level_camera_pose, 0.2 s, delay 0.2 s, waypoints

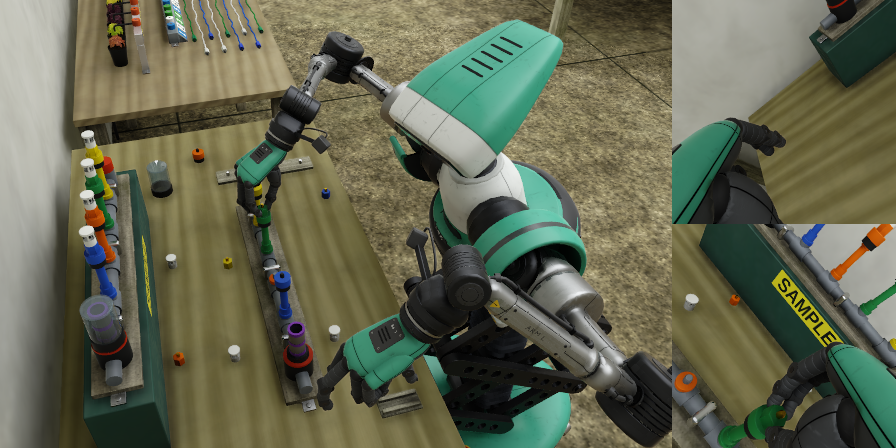R -156 836 988, -4 100 -1, -81 -4 -58, 9, tips 14 32 124, 24 57 124, 8 54 123, -10 43 56, -22 42 51. L 40 729 494, 0 100 0, 96 0 26, 96, tips 15 12 123, 24 -105 124, 6 -106 125, -10 -40 66, -21 -39 59. Base. Camera 1001, 0 67 75, 100 1 0
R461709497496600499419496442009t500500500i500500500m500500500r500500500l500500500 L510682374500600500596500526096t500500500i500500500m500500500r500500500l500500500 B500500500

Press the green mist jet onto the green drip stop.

R462708497498600500419498442000t504527489i497488496m497488494l501499501 L510682373i499500500
